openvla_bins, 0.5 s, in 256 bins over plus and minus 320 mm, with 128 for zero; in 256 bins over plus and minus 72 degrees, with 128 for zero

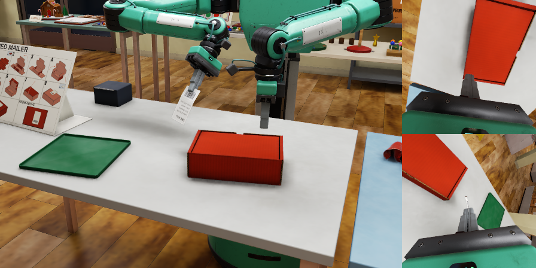R -25 -139 1269, -37 91 -21, -66 -42 -62, 0. L 165 -28 1073, -1 92 39, 17 -38 91, 0. Base. Camera 567, 0 -92 -39

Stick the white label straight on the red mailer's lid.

160 141 98 120 71 113 0 128 128 128 128 128 128 0 128 128 128
